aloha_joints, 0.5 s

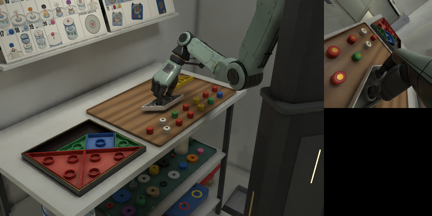R joints -17 13 86 39 -100 -108, 477 250 42, 17 13 -98, -61 79 0, 12, tips 20 33 149, 21 76 150, 9 53 82, -13 48 74. Torso joints 729. Base. Camera -795 564 718, 85 -21 -48, -23 -97 1
[-0.291, 0.219, 1.507, 0.686, -1.749, -1.889, 0.10, 0.020, 0.033, 0.149, 0.021, 0.076, 0.150, 0.009, 0.053, 0.082, -0.013, 0.048, 0.074, 0.729, 0.000, 0.000, 0.000]

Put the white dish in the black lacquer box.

[-0.533, 0.217, 1.596, 0.671, -1.669, -1.648, 0.00, 0.021, 0.049, 0.145, 0.023, 0.062, 0.147, 0.009, 0.054, 0.076, -0.013, 0.050, 0.069, 0.729, 0.000, 0.000, 0.000]
